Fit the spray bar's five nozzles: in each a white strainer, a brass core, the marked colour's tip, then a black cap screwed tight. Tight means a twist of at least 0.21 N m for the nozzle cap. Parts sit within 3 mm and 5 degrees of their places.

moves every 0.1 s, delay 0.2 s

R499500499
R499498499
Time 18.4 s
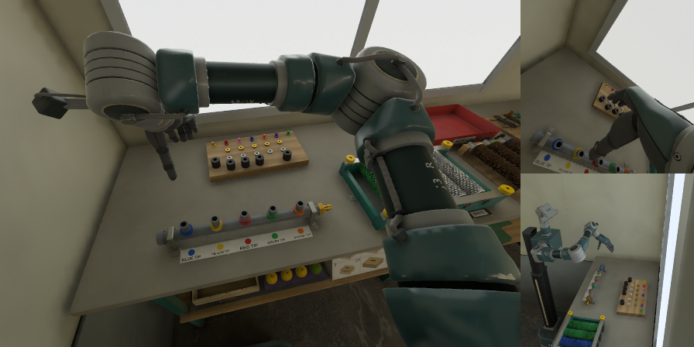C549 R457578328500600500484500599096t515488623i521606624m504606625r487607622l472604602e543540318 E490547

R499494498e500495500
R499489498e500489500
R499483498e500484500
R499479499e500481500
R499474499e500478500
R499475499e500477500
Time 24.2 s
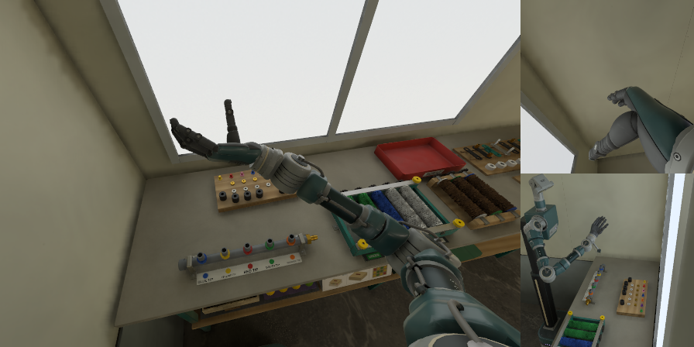C549 R481574350459459581414488450096t515488623i521606624m504606625r487607622l472604602e589616279 E490547

R549587508444512504500e525501460
R554583499447513503500e525497461
R562574494450515502500
R570562491454518501500e528481469
R569550485458518500500e526477473
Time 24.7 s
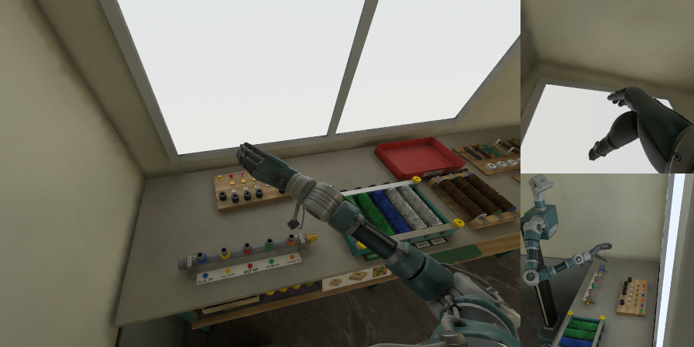C549 R507617356478541589411455498096t515488623i521606624m504606625r487607622l472604602e603614258 E490547

R562539479462516501500e524476477
R553528475466515501500e521475482
R544520473470514500500e518476486
R536513473473512500500e515477490
R529509475477510500500e513478492
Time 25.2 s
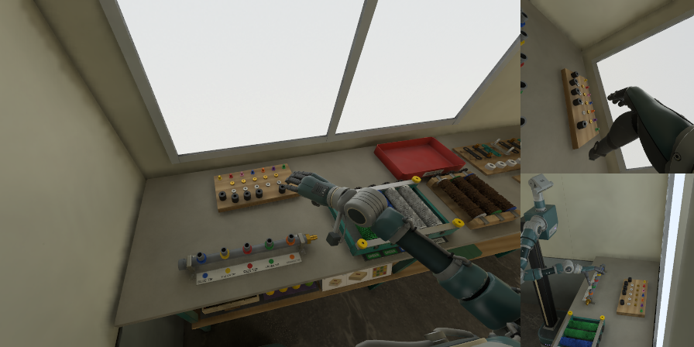C549 R543643342497592538420475555096t515488623i521606624m504606625r487607622l472604602e614602247 E490547

R523505478481508500500e510480495
R517502480484506499500e508484496
R512500484487505499500
R507499488491503500500
R504499492495502500500
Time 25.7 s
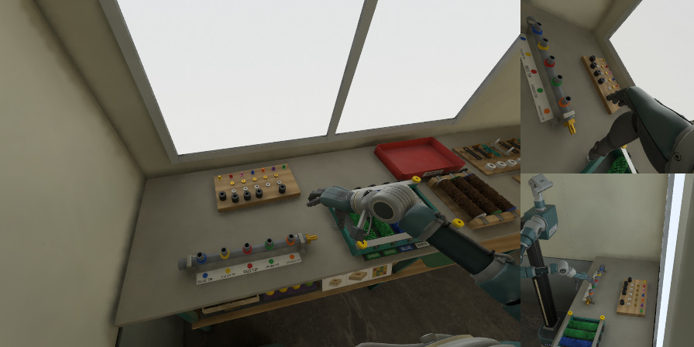C549 R555647331500600507429495570096t515488623i521606624m504606625r487607622l472604602e619593244 E490547

hold
R499499498499500500500
hold
hold
hold
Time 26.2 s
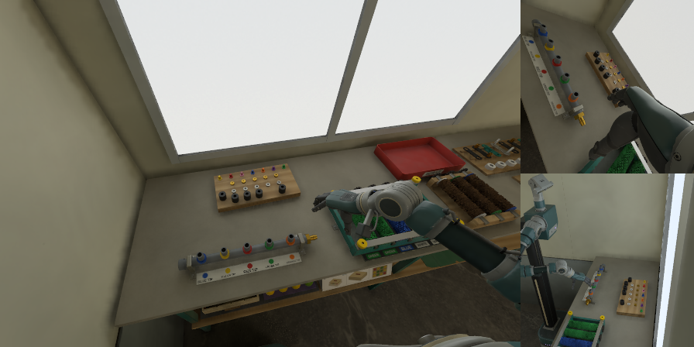C549 R557646328500600500430500572096t515488623i521606624m504606625r487607622l472604602e620591244 E490547

hold
hold
R498499498
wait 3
B501500504
B505500515
B510500531
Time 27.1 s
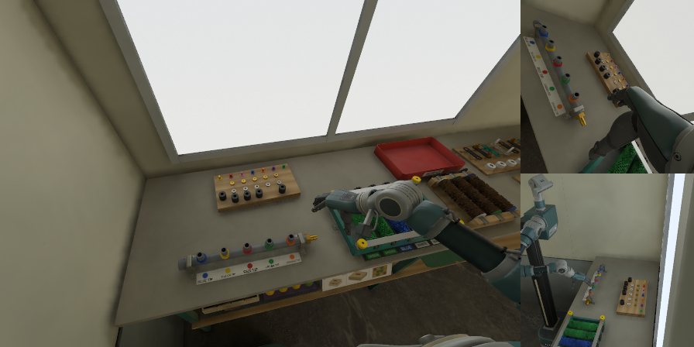C549 R557646328500600500430500572096t515488623i521606624m504606625r487607622l472604602e620591244 E490547

B515500547
B519500559
B522501567
B524501571
B524501572
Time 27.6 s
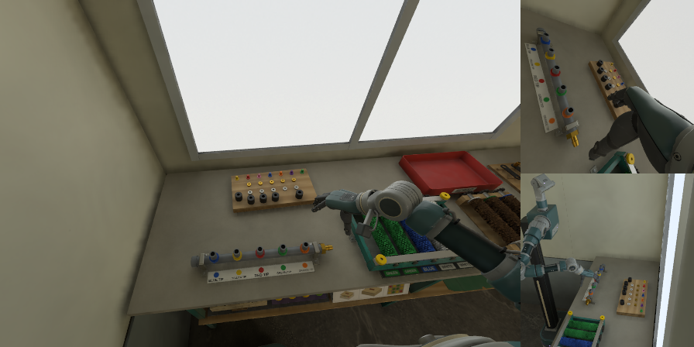C549 R556646328499600500430500572096t515488623i521606624m504606625r487607622l472604602e619591244 E490547

R498499499 B522501570
B520501564
B517500555
B514500543
B509500529
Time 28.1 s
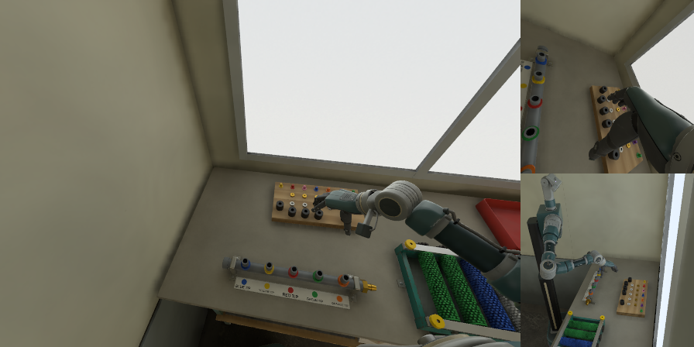C549 R556646327500600500430500572096t515488623i521606624m504606625r487607622l472604602e619591246 E490547

B504500513
hold
hold
hold
hold
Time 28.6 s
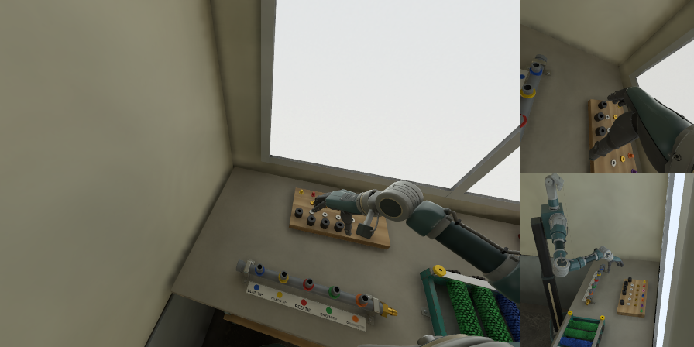C549 R557646327500600500430500572096t515488623i521606624m504606625r487607622l472604602e620591243 E490547

hold
hold
hold
hold
E495504
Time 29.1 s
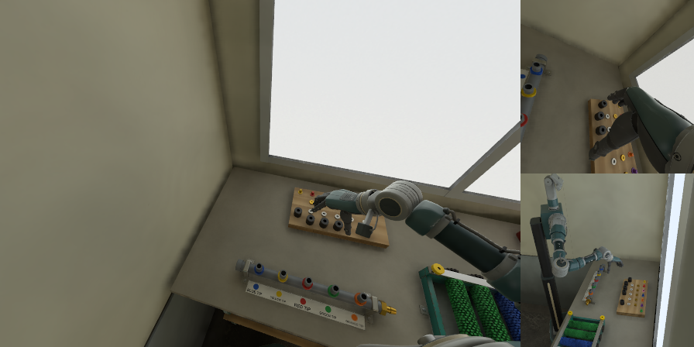C549 R556646328500600500430500572096t515488623i521606624m504606625r487607622l472604602e620591244 E490547

E474520
E445543
E420562
E413567
E428555
hold
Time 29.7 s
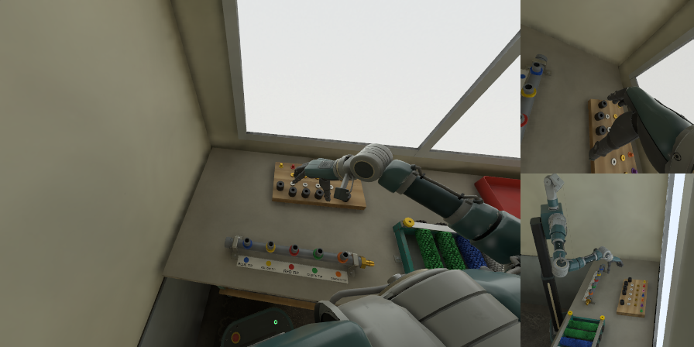C561 R527641341500600500414500550096t515488623i521606624m504606625r487607622l472604602e611586277 E474559

hold
hold
hold
hold
hold
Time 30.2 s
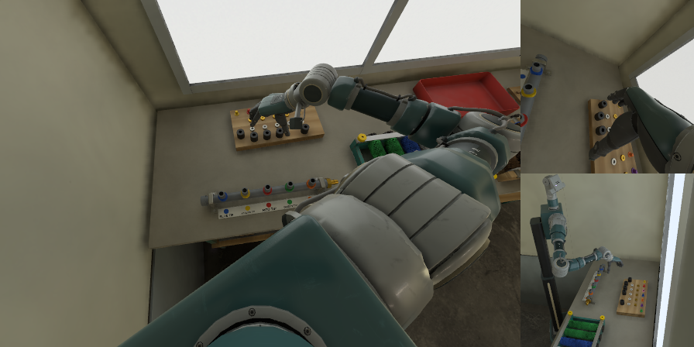C568 R510639345500600500407500537096t515488623i521606624m504606625r487607622l472604602e602584295 E466566

hold
Rm500499500
Ri498500500m500488501r500494501l500499501
Ri496500500m500457488r500467498l502482507
Ri495500500m501442464r502438474l505451500
Rm502455454r502444453l507437474
Ri498500500m502479465r503468451l505456454
Rm501495485r502493471l503483458
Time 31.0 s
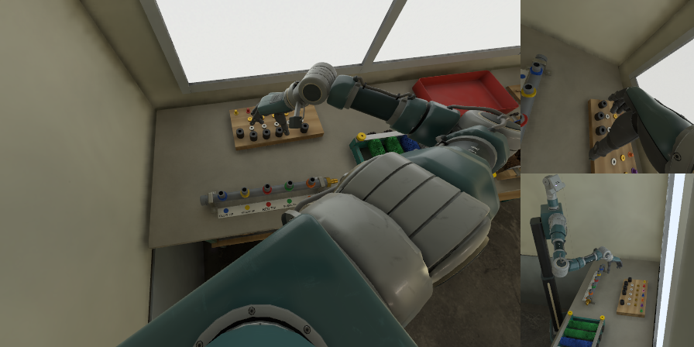C568 R510639345500600500407500537077t515488623i517605624m505554603r487556609l474569608e602584295 E466566

Rm501498493r500499490l500499480
Rm500500495l501500496
R500497501t500505501i500495501r500501496l501501498
R501492504t500510501i500490501
R504489513t500512501i500489501l500501498
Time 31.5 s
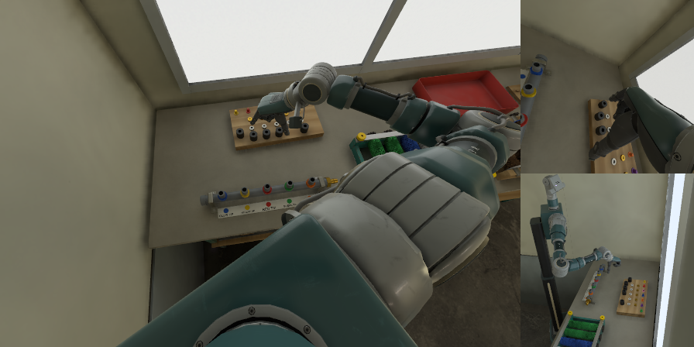C568 R510639345500600500407500537072t515488623i516605624m506543575r490540570l479538562e602584295 E466566

R508492525t500511500i499487496r500500499
R512497537t500511494i500487488
R514501544t500512487i501486483
R515506547t500512484i501489487
R515513545t501509487i501490493
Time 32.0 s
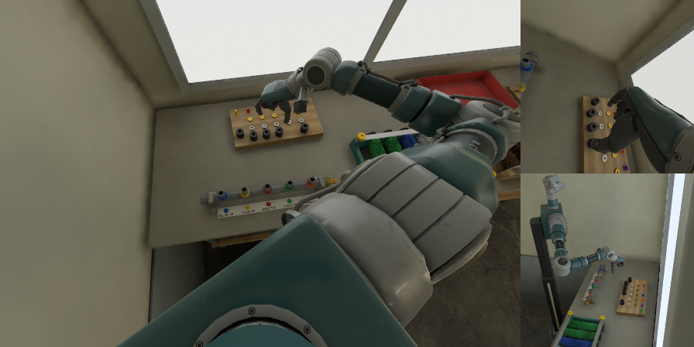C568 R515636361500600499407500537039t516509619i516581614m506544574r490540566l479539560e599583300 E466566

R513523538t501511493i500497498
R509536527i501496499
R506546517t500506498i500496499m500500499l500500499
R504550510t500498500i500499500m500499500l500499500
R503548505t501500500i500499500m500500501
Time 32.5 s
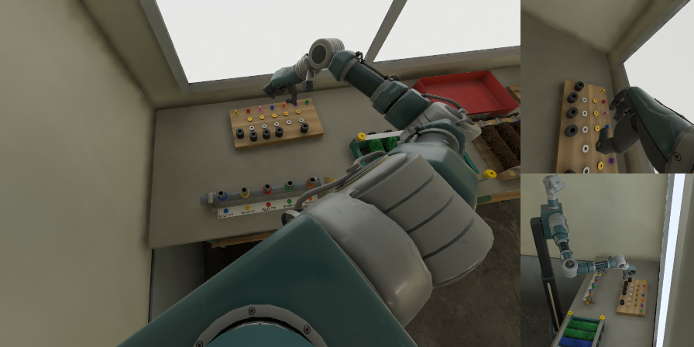C568 R521652379499600499407500536020t517523606i517572607m506544574r490540566l479539560e588594304 E466566

R501544501t500501501i500500501m500500501
R501535500t500507498i501491497m500500498r500500499l500501499
R500524499t500501500i500499500m500500499r500500501l500501500
R500514499i500501501r500500501
Rm500500501r500500501
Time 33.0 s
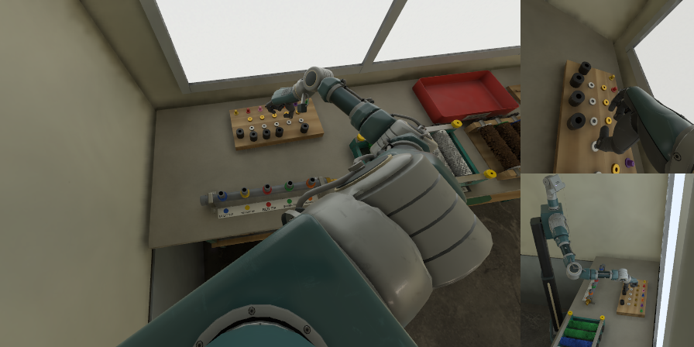C568 R522672381499600499407500536015t517526606i517567606m506543574r490540566l478539559e580604303 E466566

R500500499
hold
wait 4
R500498498
hold
hold
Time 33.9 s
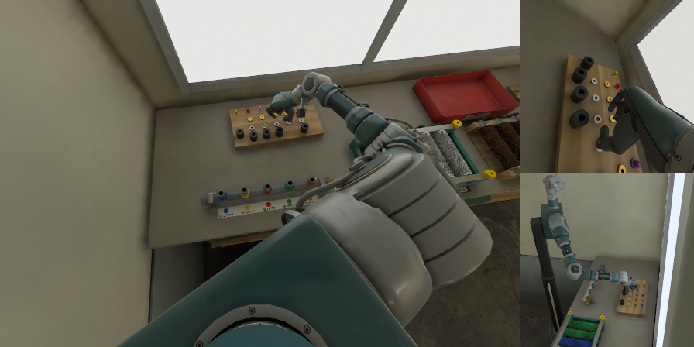C568 R522674381500600500407500536018t517524606i517570608m506543574r490540567l478539560e579605303 E466566

hold
R498507499
R496515500
R494520500
R495521499
R497519498
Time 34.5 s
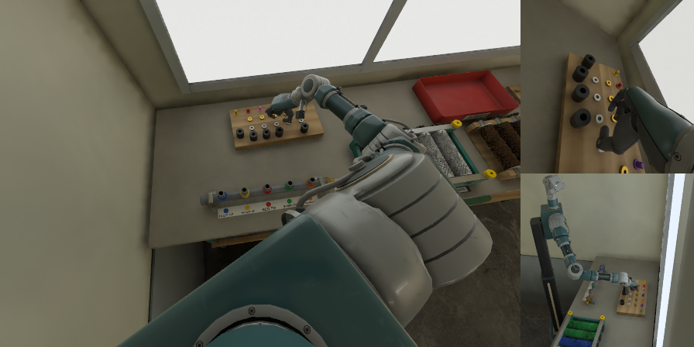C568 R520680381499600500407500536018t517524606i517570608m506543574r490540567l478539560e576608304 E466566

R500514498
R500507498
hold
hold
Rt500505500i500495500
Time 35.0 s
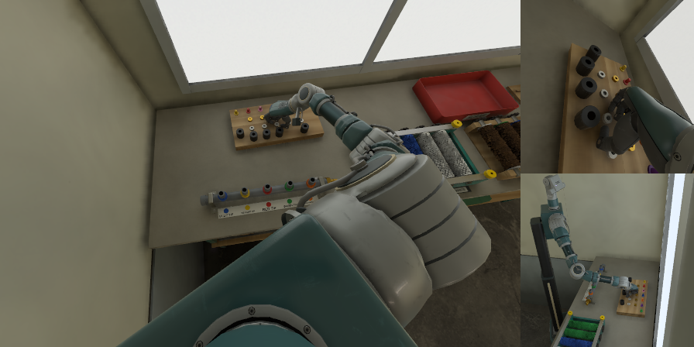C568 R520686381499600500407499536018t517524606i517570607m506543574r490540567l478539560e572610304 E466566

hold
hold
Ri500496501
Rt500502500i500496501
Ri501496500
Rt501503500i501495500
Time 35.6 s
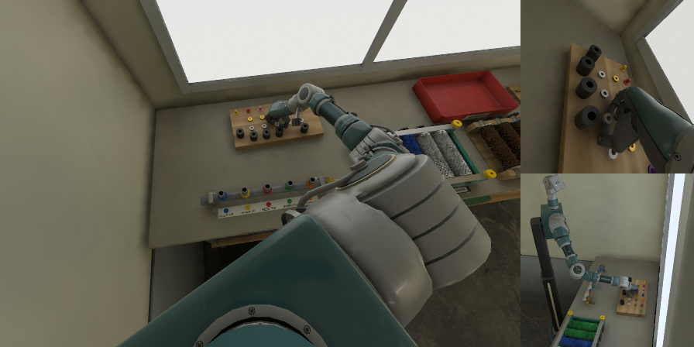C568 R520686381499600500407499536009t517529606i518563608m506543574r490540567l478539560e572610304 E466566

Rt500499500i500499500
Rt501502499i500498499m500500499r500500498l501500499
Rt500503498i500497498m500500497r500500497l501500497
R500496499t501504499
R500488499t500503499i500496499m500500497r500500497
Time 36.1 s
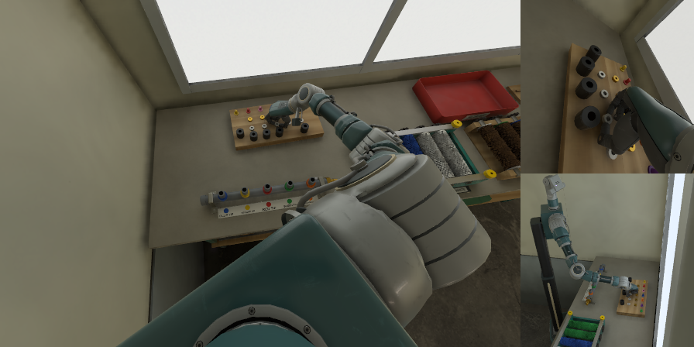C568 R520686381499600500407500536007t518530606i518562607m506543573r490540565l479540559e572610304 E466566

R500477499t500502499m500500497r500500497l500500498
R500467498t500501500i501497500m500500497l500500498
R499461497t500501499m500500497r500501498
R498459496m500501499l500501499
R493459489500498500500
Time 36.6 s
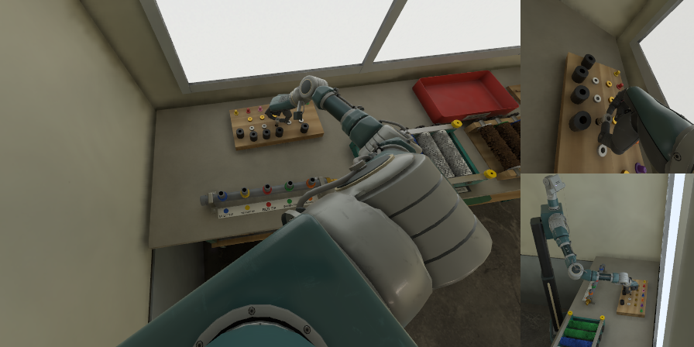C568 R520672381500600500407500536007t518531606i518562608m506543568r490541561l479540555e579605304 E466566

R485462476500496500500
R477471464500495500500
R473483456500494500500
R471491453500494500500i500497498
R470494452500494500500
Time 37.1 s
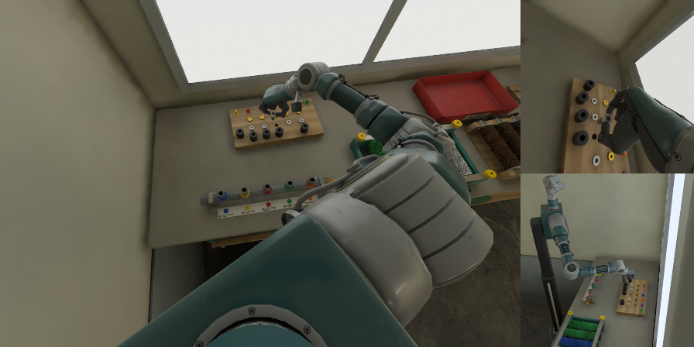C568 R510657365500600501404500529007t518531606i519562608m506544568r490541560l479541555e588599301 E466566

R470495452499493500500
R470495451499493500500
R471495451500493500500
R471495452500494501500
R470494452500494501500
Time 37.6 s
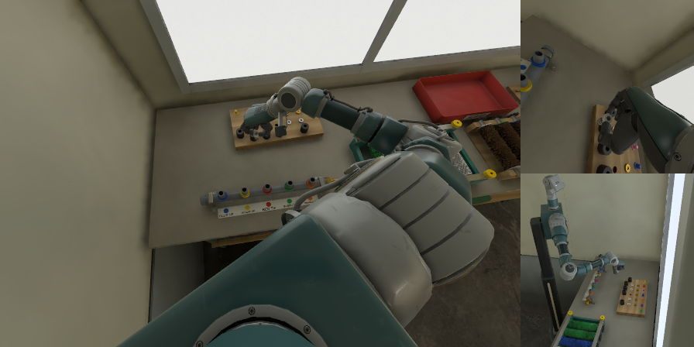C568 R496654343500600501402500518007t518531606i518562608m506544568r490541560l479541555e589600298 E466566

R470495452499493500500
R470495452499493500500
R471495452500493500500
R471496452500494500500
R471498453500494500500
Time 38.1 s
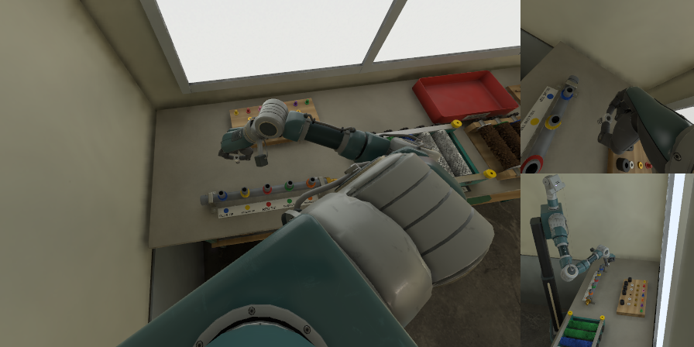C568 R479651316500600500400500505007t518531606i518562608m506544568r490541560l479541555e583609296 E466566

R476506460500494500500
R484518472500496500500
R492525485499498500500
R497523494
R500515498500500500500
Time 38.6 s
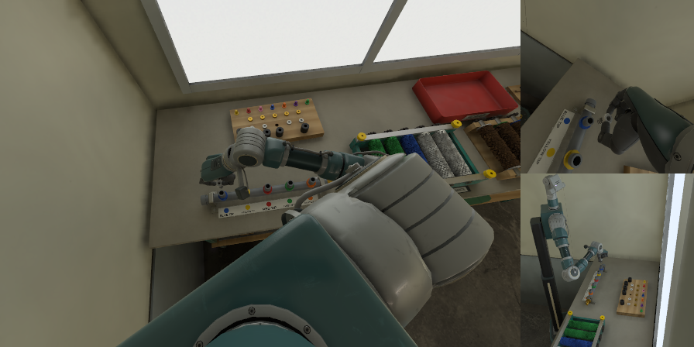C568 R469658301500600500400500497007t518531606i518562608m506544568r490541560l479541555e574618291 E466566

R500506499t499500500
hold
hold
hold
R498503497
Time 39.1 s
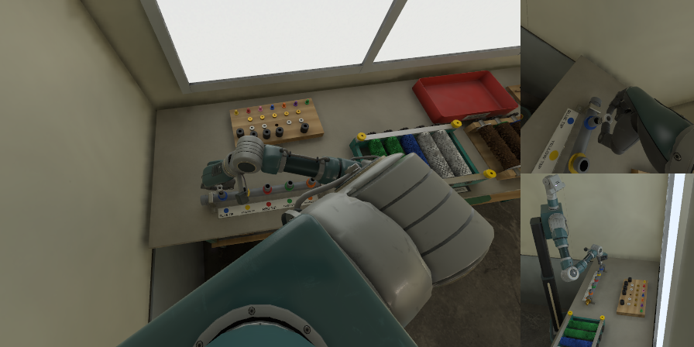C568 R469661301500600500400500498008t517530607i518562608m506544568r490541560l479541555e574619290 E466566

R498507496
R498506496
R499503497
R500503498
R500505499
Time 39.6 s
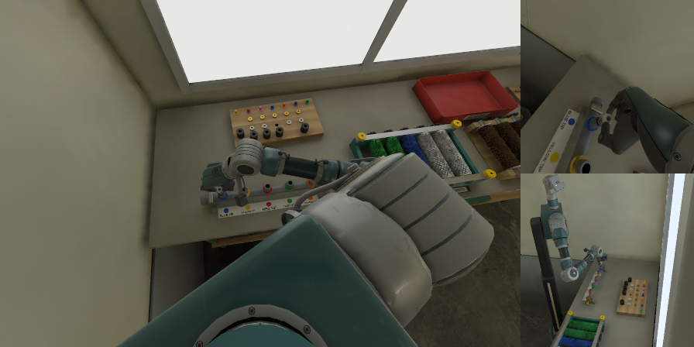C568 R469663300500600500400500498008t517530607i518561608m506544568r490541560l479541555e573620289 E466566

R500508499
R500510499
R500510498
R500509498
R500508499
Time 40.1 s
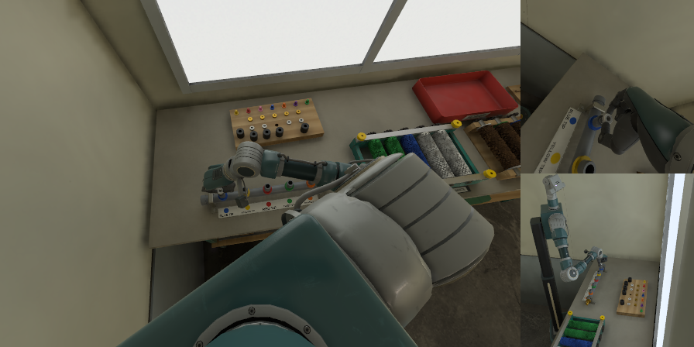C568 R469668300500600500400500498008t517530607i518561608m506544568r490541560l479541555e573620288 E466566

R500505499
R500502499
hold
hold
hold
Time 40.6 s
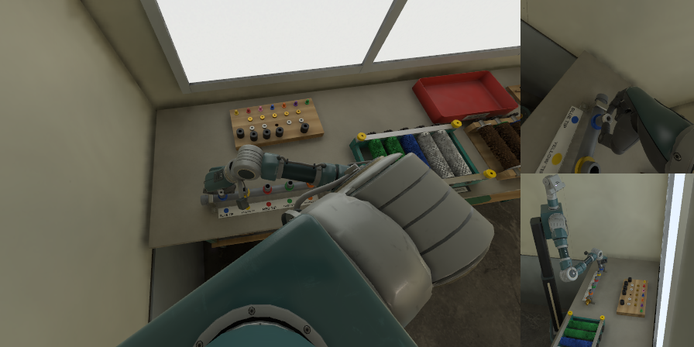C568 R469670300500600500400500498008t517530607i518562608m506544568r490541560l479541555e573621287 E466566

hold
R500500499
R500501499
hold
hold
